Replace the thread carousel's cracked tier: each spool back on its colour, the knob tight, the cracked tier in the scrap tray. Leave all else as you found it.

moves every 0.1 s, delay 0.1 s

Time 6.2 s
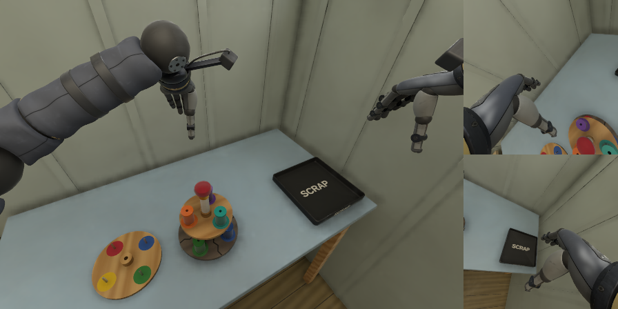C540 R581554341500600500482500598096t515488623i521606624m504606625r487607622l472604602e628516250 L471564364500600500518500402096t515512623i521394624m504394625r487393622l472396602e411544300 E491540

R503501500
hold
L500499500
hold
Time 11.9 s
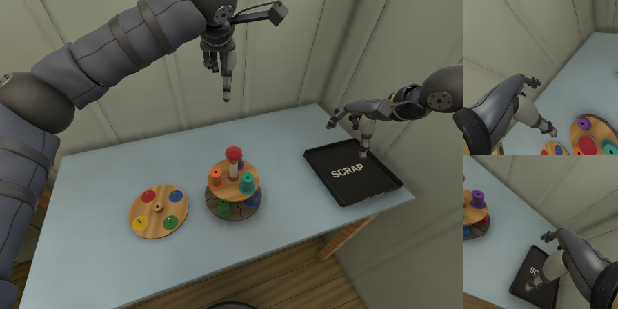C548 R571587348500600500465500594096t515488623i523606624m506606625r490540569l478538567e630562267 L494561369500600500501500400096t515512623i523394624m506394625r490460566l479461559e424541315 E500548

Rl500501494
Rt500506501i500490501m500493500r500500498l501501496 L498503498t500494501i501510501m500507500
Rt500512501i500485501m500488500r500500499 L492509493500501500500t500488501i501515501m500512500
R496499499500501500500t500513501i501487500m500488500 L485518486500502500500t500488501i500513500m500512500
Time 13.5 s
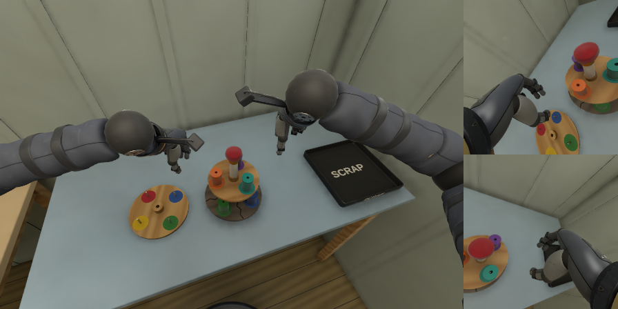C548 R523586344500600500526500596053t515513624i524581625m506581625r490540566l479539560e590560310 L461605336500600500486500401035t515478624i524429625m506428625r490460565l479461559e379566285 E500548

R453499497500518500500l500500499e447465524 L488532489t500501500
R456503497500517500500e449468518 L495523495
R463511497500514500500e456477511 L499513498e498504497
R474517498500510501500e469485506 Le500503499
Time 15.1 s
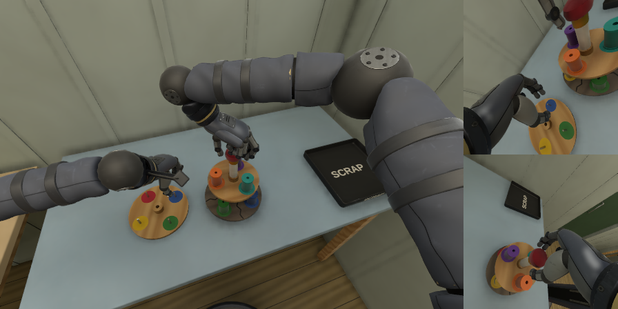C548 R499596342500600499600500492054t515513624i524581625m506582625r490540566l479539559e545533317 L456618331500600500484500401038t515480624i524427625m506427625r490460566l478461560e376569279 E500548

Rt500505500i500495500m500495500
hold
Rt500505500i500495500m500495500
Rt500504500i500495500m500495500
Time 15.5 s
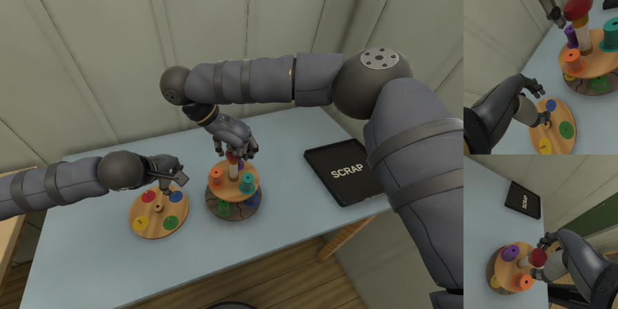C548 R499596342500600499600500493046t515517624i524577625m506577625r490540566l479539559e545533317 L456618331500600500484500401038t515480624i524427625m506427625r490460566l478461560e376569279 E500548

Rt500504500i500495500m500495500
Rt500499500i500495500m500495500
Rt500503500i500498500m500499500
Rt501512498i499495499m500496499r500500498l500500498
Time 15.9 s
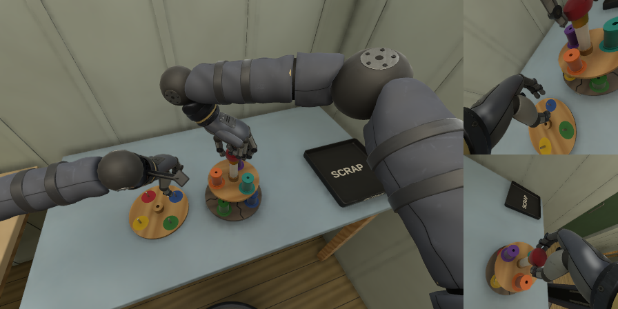C548 R499596342500600499600500493042t515517625i524573626m506573626r490540566l479539559e545533317 L456618331500600500484500401038t515480624i524427625m506427625r490460566l478461560e376569279 E500548

Rt501521495i499492498m500493497r500500497l501500497
Rt501523495i499490498m500491497r500500497
R500499500500499500500t501523495i499488498m499489497r500500497l501501497
R501499500501496500500t501521495r500500497
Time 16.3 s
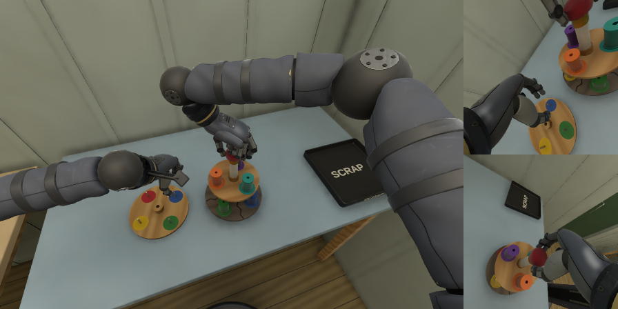C548 R499596342500600499600500493038t515520624i524573625m506573625r490540563l479540556e545533317 L456618331500600500484500401038t515480624i524427625m506427625r490460566l478461560e376569279 E500548

R502499500501492500500r500500497l500500498
R501499500500487500500t501522495i498488497m500489497r500500497l500500498
R501499500500478500500e507487498
R501499500500464500500m500490497r500501497l500501498
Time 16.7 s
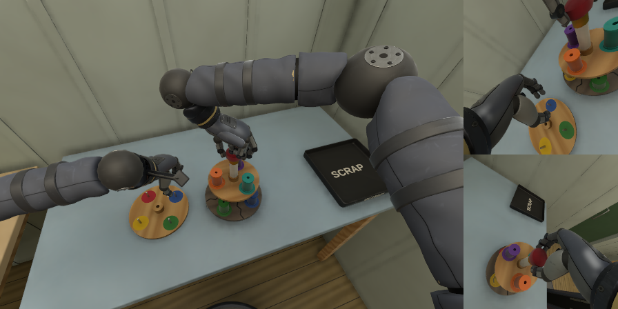C548 R499596342500600500600500508038t515520624i524572625m506572625r490540560l479540554e547530317 L456618331500600500484500401038t515480624i524427625m506427625r490460566l478461560e376569279 E500548

R501499500500452500500
R501499500500448500500e530484496
R501499500500448500500r500501499l500501499
R501499499500448500500
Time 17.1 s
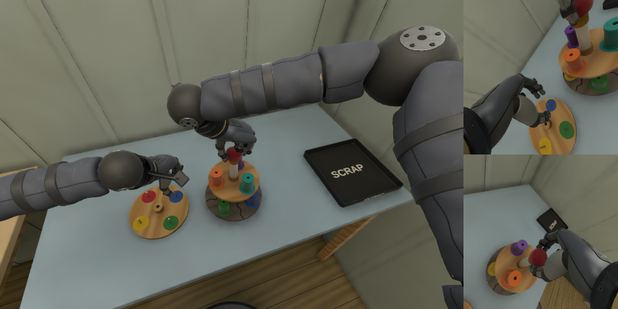C548 R499596342500600500571500570038t515519624i523572625m506572625r490541557l478541552e559524315 L456618331500600500484500401038t515480624i524427625m506427625r490460566l478461560e376570279 E500548

R501499499500447501500e545492491
R501499499500447501500r499501499
R500499499500448500500
R500499499500448500500e546507487
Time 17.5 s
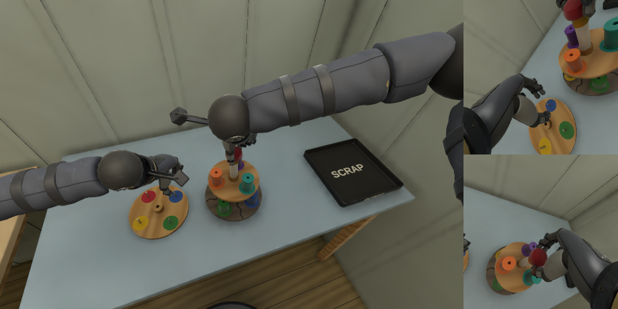C548 R499596342500600500502500600038t516520624i523573625m506572625r490542557l478542551e578523311 L456618331500600500484500401038t515480624i524427625m506427625r490460566l478461560e376569279 E500548

R501499499500450501500
R501499499500455501500
R501499499499459501500e523505490
R500499500499462501500
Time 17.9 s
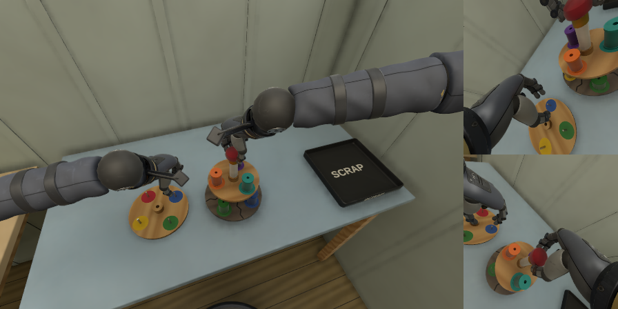C548 R499596342501600500431501572038t515521624i523574625m506573625r490542556l478542551e592526307 L456618331500600500484500401038t515480624i524427625m506427625r490460566l478461560e376569279 E500548

R500499500500465501500
R500498500500466501500e510524501
R500499500499464501500e505542506
R500499500500461500500e500555508
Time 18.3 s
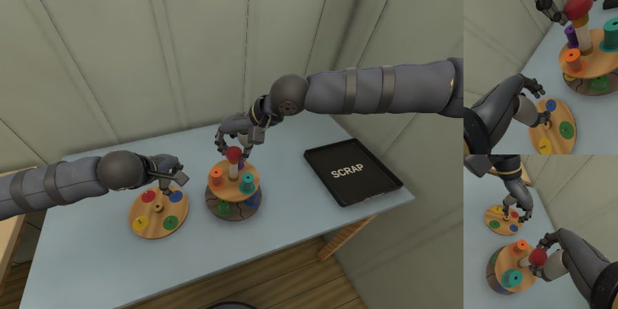C548 R499596342500600500406500535038t515521624i523573625m506573625r490542556l478542551e595536307 L456618331500600500484500401038t515480624i524427625m506427625r490460566l478461560e376569279 E500548

R500499499500458500500e489550509
R501499499500453500500
R500499499500449500500
R500499499500447500500
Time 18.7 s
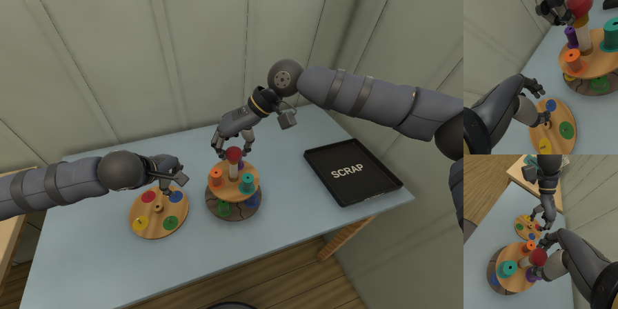C548 R499596342500600500407500463038t514521624i523573625m506573625r490542556l478542551e586552312 L456618331500600500484500401038t515480624i524427625m506427625r490460566l478461560e376569279 E500548

R500499499500447500500e454501515
R500499499500447500500e450492514
R500499499501447500500
R501499499501447500500e451488508
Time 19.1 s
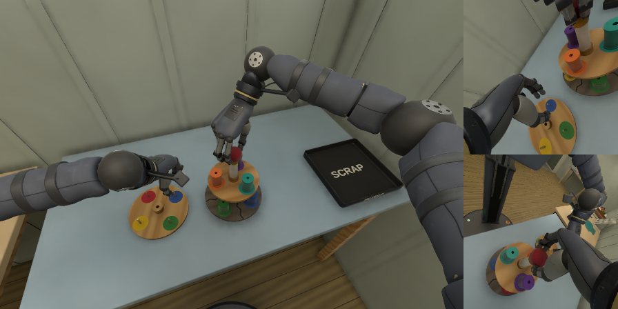C548 R499596342500600500451499413038t514520624i523573625m506573625r490542556l478542551e566551318 L456618331500600500484500401038t515480624i524427625m506427625r490460566l478461560e376570279 E500548

R501499499500447500500e452476504
R501499499500447499500e456469500
R501498499501451499500e466472497
R501498499501469499500
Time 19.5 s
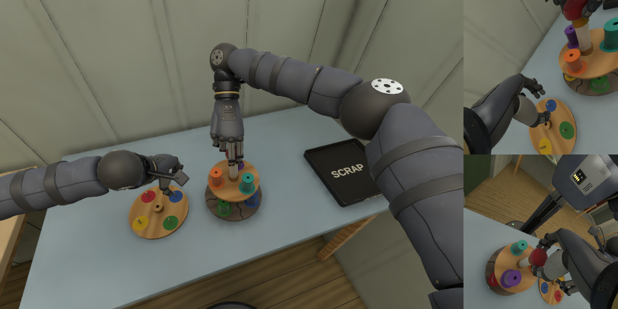C548 R499596342499600499526500403038t515520625i523573625m506573625r490542556l478542551e549541318 L456618331500600500484500401038t515480624i524427625m506427625r490460566l478461560e376570279 E500548

R501499499500488499500
hold
hold
Rt500517496i499491498m500492497r500501499
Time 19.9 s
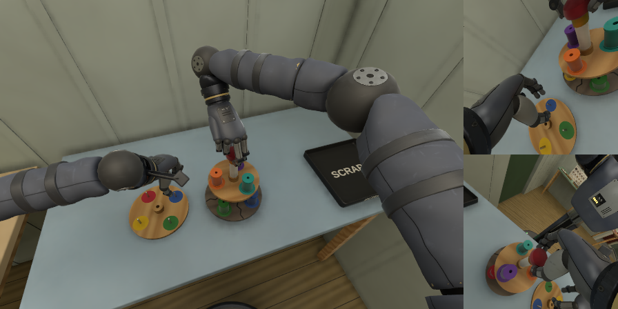C548 R499596342500600499544499410038t515520625i523573625m506572625r490542556l478542551e546540318 L456618331500600500484500401038t515480624i524427625m506427625r490460566l478461560e376569279 E500548

R501499499501502500500t500506499i500497499m500497499r500501500
R501499499501504500500t500499500i500501500m500501500r500499500
R501498499500509500500t500498500i500502500m500502500r500499500
R501499500500527500500t501498500i500504500m500503500e515500501
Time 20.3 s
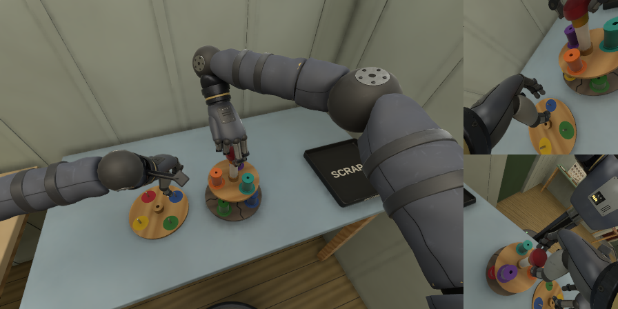C548 R499595342500600500538500407042t514517625i524574625m506574625r490542556l478542551e547540318 L456618331500600500484500401038t515480624i524427625m506427625r490460566l478461560e376569279 E500548

R501500500500545500500t501497500i500505500m500504500
R501500500500553500500t501496500i500505500m500505500r500500503l501498502e541502500
R502500500500555500500t500497500i500503500r500499503l500499503
R501500500500556500500t500499500r500499507l500498506e553497493
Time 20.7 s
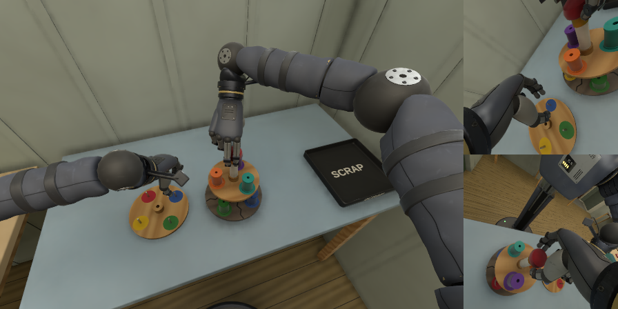C548 R499595342501600500468500405051t515513625i524580625m506579625r490541559l478540553e563541318 L456618331500600500484500401038t515480624i524427625m506427625r490460566l478461560e376569279 E500548

R500500500500556501500
R500499500500556501500l500500503e554489484
R500499500500556501500m501500500r500500502l501500502
R501499499500554501500r500500502e537474481
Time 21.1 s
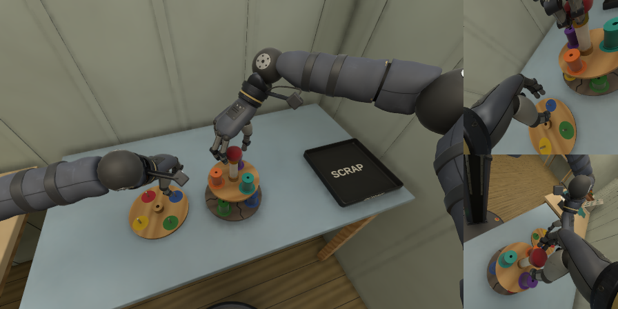C548 R499595342501600499405501467052t515513625i524580625m506580625r490540564l478539558e584536313 L456618331500600500484500401038t515480624i524427625m506427625r490460566l478461560e376569279 E500548

R500500499501551501500r500500502
R500499500501545501500l500500501
R499499499500538501500e497453485
R499500499500535500500
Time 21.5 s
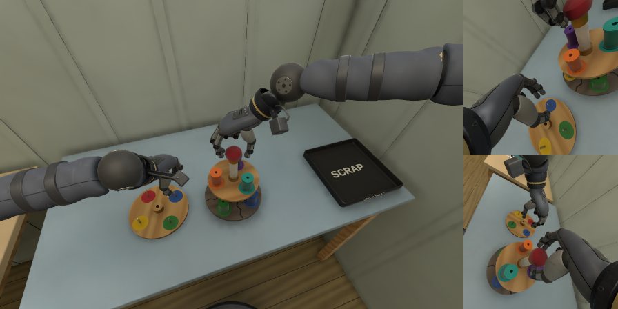C548 R499595342500600500404500529052t515513625i524580625m507579625r490540566l478539559e589520306 L456618331500600500484500401038t515480624i524427625m506427625r490460566l478461560e375569279 E500548

R499500500500529500500
R499499500500521500500
R500499500500515500500
R500500500500513500500
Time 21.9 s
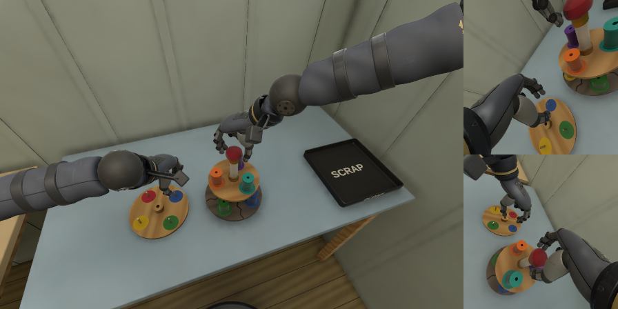C548 R499595342500600500417500556052t515513625i524580625m507579625r490540566l478539559e577500300 L456618332500600500484500401038t515480624i524427625m506427625r490460566l478461560e376569279 E500548

R501500500500513500500e461470486
R500500499500513500500e473481489
R500500499499513500500
R500500500500513500500
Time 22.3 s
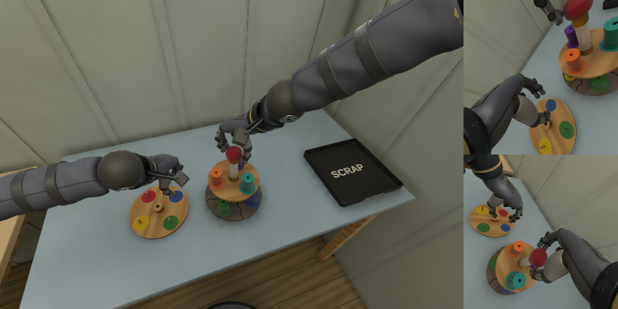C548 R499595342500600500427501569052t515513625i524580625m507579625r490540566l478539559e566491296 L456618332500600500484500401038t515480624i524427625m506427625r490460566l478461560e376569279 E500548

R501500501500514500500
R500500501500525500500
R499500500500540500500e506518515
R498499500501549500500e501528522
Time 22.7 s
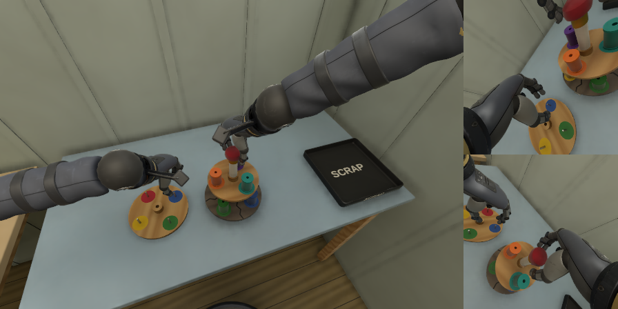C548 R499595342500600500466500594052t515513625i524580625m507579625r490540566l478539559e569497300 L456618332500600500484500401038t515480624i524427625m506427625r490460566l478461560e376569279 E500548

R499499500500553500500e493535527
R500500500500555500500e484542529
R501501500499556500500e473536524
R500502499499556500500
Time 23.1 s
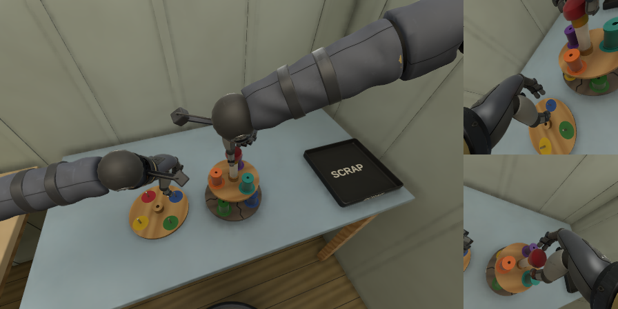C548 R499595342499600500535500594052t515513625i524580625m507579625r490540566l478539559e563512310 L456618331500600500484500401038t515480624i524427625m506427625r490460566l478461560e376569279 E500548

R499501498499555499500
R499500498499555499500
R499500499499555500500e471526509
R499501500500555500500e482544513
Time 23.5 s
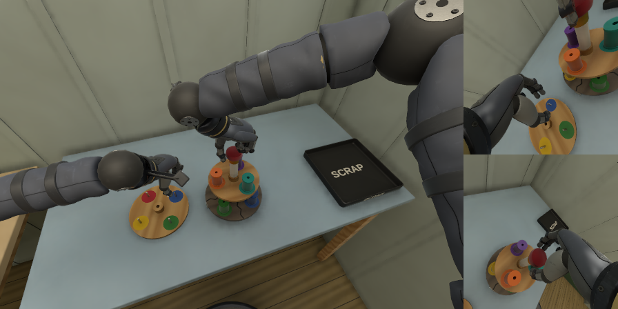C548 R499595342499600500592501539052t515513625i524580625m507579625r490540566l478539559e549520314 L456618332500600500484500401038t515480624i524427625m506427625r490460566l478461560e376570279 E500548

R501502500499555499500
R502501500499541499500e487515502
R500499500500519500500
hold
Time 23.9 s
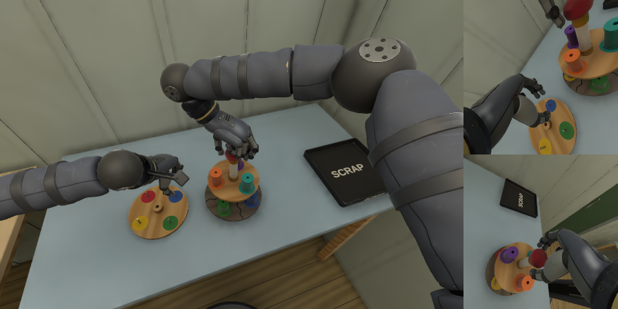C548 R499595342500600500598500482052t515513625i524580625m507579625r490540566l478539559e543529316 L456618331500600500484500401038t515480624i524427625m506427625r490460566l478461560e376569279 E500548

hold
hold
hold
hold
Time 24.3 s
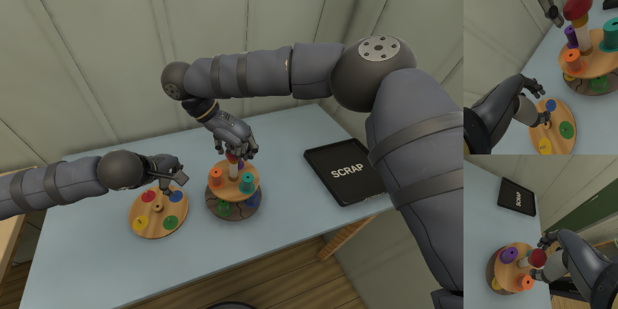C548 R499595342500600499598500482052t515513625i524580625m507579625r490540566l478539559e543529316 L456618331500600500484500401038t515480624i524427625m506427625r490460566l478461560e376569279 E500548

R501500500
hold
hold
hold
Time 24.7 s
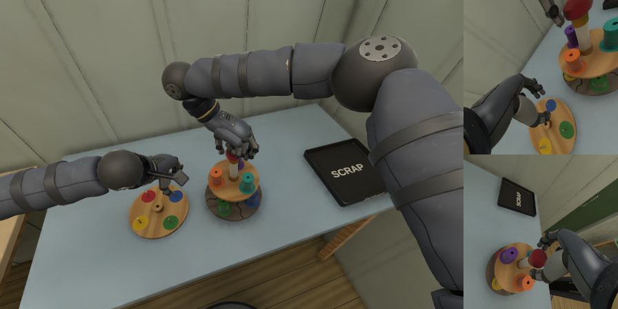C548 R499595342500600500598500482052t515513625i524580625m507579625r490540566l478539559e544529316 L456618331500600500484500401038t515480624i524427625m506427625r490460566l478461560e376569279 E500548

hold
Rt500505500i500495500m500495500
R500500500500499500500e501503501
Rt500505500i500495500m500495500e502507502
R500500500500498500500t500500499i500495500m500495500
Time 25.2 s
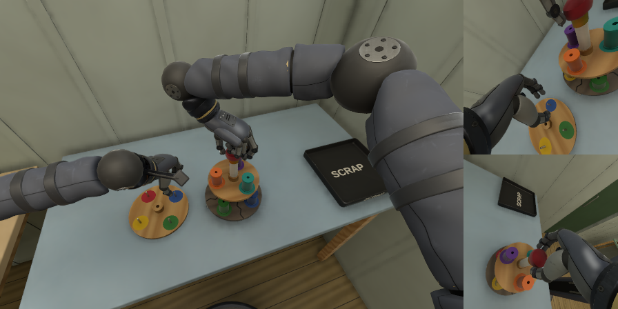C548 R499595342500600499599500483043t515517625i524575625m507574625r490540566l478539559e544530316 L456618331500600500484500401038t515480624i524427625m506427625r490460566l478461560e376569279 E500548

R500500500500496500500m500495500e503507502
R500500500500491500500i500495500m499500500e504506502
R500500500501474500500t500508500i500498500m500497499r500500499e508491499
R500500500501456500500t501517498i499495499m500493498r500500497l501500497e514478496
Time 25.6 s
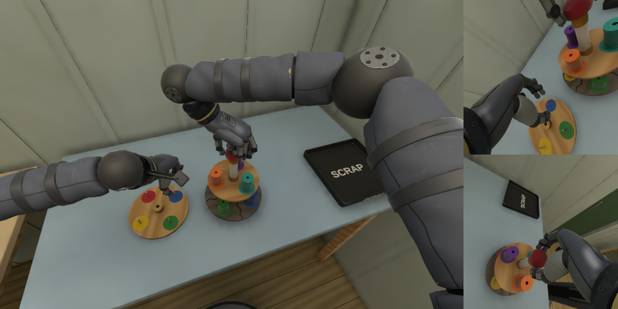C548 R499595342500600500599500511041t515517624i524572626m506573625r490540565l478539559e546531316 L456618331500600500484500401038t515480624i524427625m506427625r490460566l478461560e376569279 E500548

R500499499500446500500t501523496i499491498m500489497
R501499499500445500500r500500497e529482496
R501499500500445500500t500522495i499488497m500487496r500500497l501500498
R501499500500445500500l501500498e540488494
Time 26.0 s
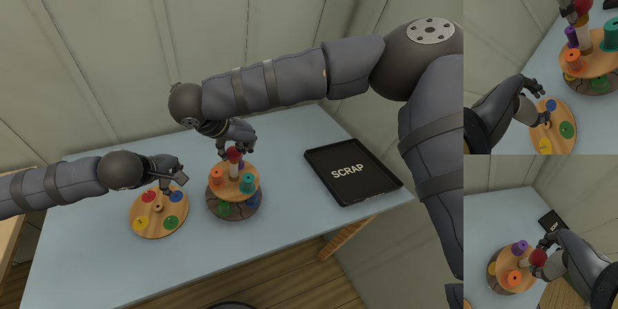C548 R499596342500600500568500573038t516519624i524572625m506572625r490540562l479539556e558523315 L456618331500600500484500401038t515480624i524427625m506427625r490460566l478461560e376569279 E500548

R501499499500445500500i498489498r500500497l500500498
R501499499500446501500m499488496l500500498e549498490
R501499499500446501500r500501497l500500498
R502499499500446501500e548507486
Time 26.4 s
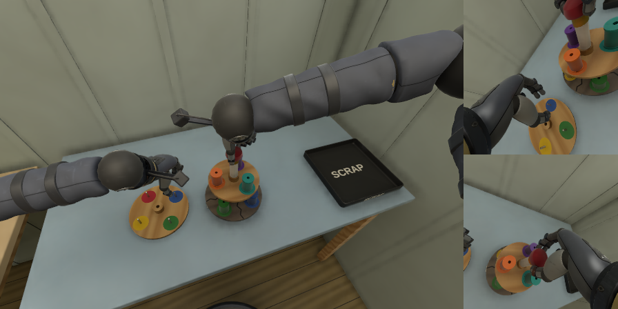C548 R499595342500600500494500600038t516519624i524572626m506572625r490540559l479540553e577522311 L456618331500600500484500401038t515480624i524427625m506427625r490460566l478461560e376569279 E500548

R502499499500449500500r500501498l500501498
R502499499500454500500e532507488
R502500500500458501500
R502499500499463501500t498521495i499488497r499501499l500501499
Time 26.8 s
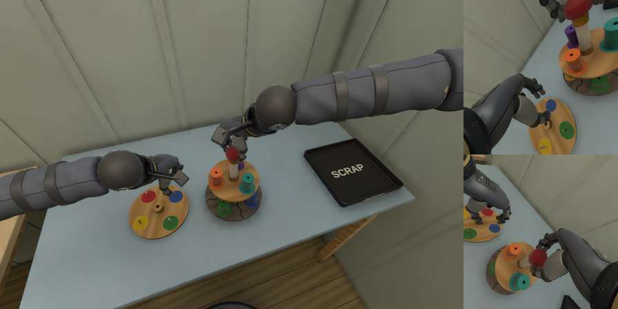C548 R499596342501600500426500568038t516520624i524573626m506573625r490541557l478541552e591525307 L456618331500600500484500401038t515480624i524427625m506427625r490460566l478461560e376569279 E500548

R502499500499466501500
R501499501500467501500
R502499501500466501500e507535504
R502499501499465501500
